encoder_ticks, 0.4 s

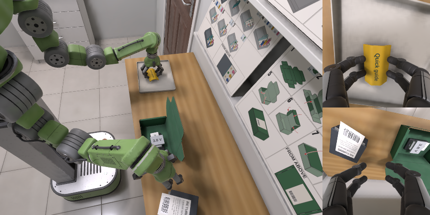R joints 34 -11 75 67 77 -147 -66, 503 -400 192, 40 7 -91, -17 98 0, 44, tips 18 -30 147, 18 30 147, -18 30 147, -18 -31 147. L joints 9 3 53 48 48 -131 -135, 549 267 13, 0 -1 -100, 99 10 0, 46, tips 18 31 138, 18 -31 139, -18 -31 139, -18 32 138. Torso joints 632. Base. Camera 400 -594 862, 15 57 -81, 98 -20 4
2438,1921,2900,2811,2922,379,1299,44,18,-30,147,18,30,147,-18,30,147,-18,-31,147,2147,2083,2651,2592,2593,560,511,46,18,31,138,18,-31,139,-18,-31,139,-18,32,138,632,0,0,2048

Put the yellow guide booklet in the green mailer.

2437,1921,2900,2811,2922,379,1300,43,18,-30,147,18,30,147,-18,30,147,-18,-30,147,2148,2083,2648,2592,2591,563,509,26,18,19,135,18,-10,131,-18,-11,133,-18,10,131,632,0,0,2048
